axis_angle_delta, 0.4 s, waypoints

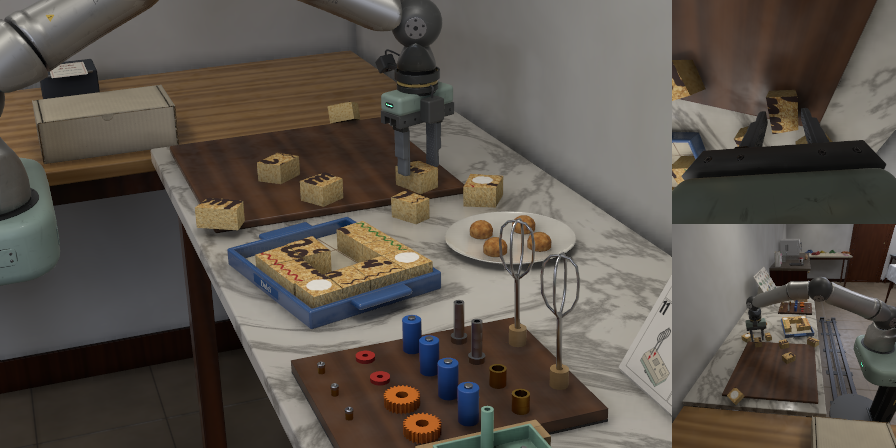R 703 -35 854, 0 0 -100, 94 33 0, 49. Base. Camera 112 -1574 1441, 26 89 -38, 95 -30 -5

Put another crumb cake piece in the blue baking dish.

position: -0.1 -0.1 1.3; rotation: -0.61 -0.61 -0.50 0.6; gripper: 3.9
base: 0.0 0.0 0.0
